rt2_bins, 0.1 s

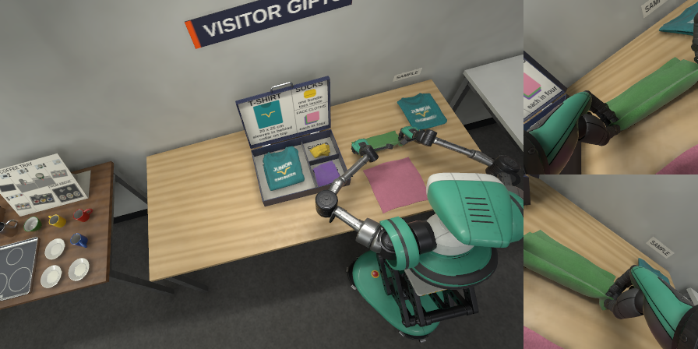R 618 -118 841, 8 9 -99, 100 -3 8, 0, tips 13 40 124, 17 56 126, 4 55 124, -12 49 122, -27 52 110. L 616 92 844, 8 -10 -99, -100 2 -8, 1, tips 19 -37 124, 22 -54 126, 4 -54 125, -12 -47 122, -28 -49 109. Base. Camera -148 583 2270, 48 4 -87, -21 -96 -16

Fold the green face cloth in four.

0 130 128 132 128 125 129 255 128 128 128 128 128 128 128 128 128 128 128 128 128 128 128 129 128 132 127 126 128 254 128 128 128 128 128 128 128 128 128 128 128 128 128 128 128 128 128 128
